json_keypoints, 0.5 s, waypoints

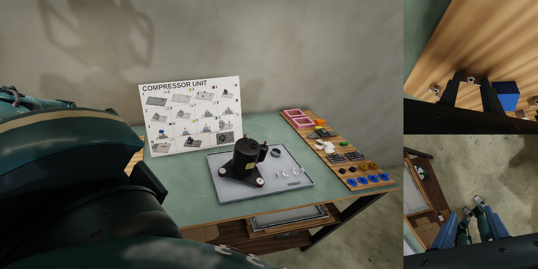R 366 -329 278, -1 0 -100, -57 -82 1, 48. L -12 782 27, -34 2 -94, -3 -100 -1, 35. Base. Head 48 41. Camera 85 62 554, 50 56 -66, 75 -67 0
{"right": {"points": [367.3, -329.1, 397.9, 385.7, -301.5, 277.7, 346.9, -356.9, 278.1]}, "left": {"points": [28.5, 779.8, 140.0, -13.3, 754.6, 27.0, -11.4, 809.4, 27.4]}, "base": [0.0, 0.0, 0.000], "head": [0.843, 0.721]}

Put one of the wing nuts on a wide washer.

{"right": {"points": [367.2, -328.8, 398.0, 385.7, -301.3, 277.8, 346.9, -356.6, 278.2]}, "left": {"points": [49.9, 751.6, 186.7, 18.5, 746.1, 70.5, 20.4, 766.0, 70.8]}}
